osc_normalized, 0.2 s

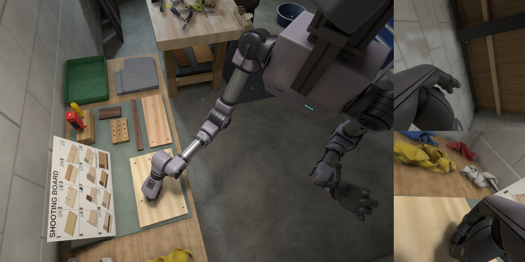R 613 -249 57, 0 0 -100, 99 16 0, 2, tips 15 37 124, 21 53 125, 5 55 125, -12 42 55, -28 39 51. L 321 243 528, 60 -62 50, -9 -68 -73, 96, tips 15 12 123, 26 -106 124, 5 -106 125, -16 -106 122, -40 -102 103. Base. Camera 694 35 1109, -39 -30 -87, -64 76 2

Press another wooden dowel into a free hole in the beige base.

[0.044, -0.006, 0.040, 0.000, 0.000, 0.000, 0.74, 0.000, -0.023, 0.000, 0.007, 0.040, -0.001, 0.000, 0.024, 0.000, -0.001, -0.004, 0.018, 0.001, -0.005, 0.022, 0.000, 0.000, 0.000, 0.000, 0.000, 0.000, -1.00, 0.000, 0.000, 0.000, 0.000, 0.000, 0.000, 0.000, 0.000, 0.000, 0.000, 0.000, 0.000, 0.000, 0.000, 0.000, 0.000, 0.000, 0.000]
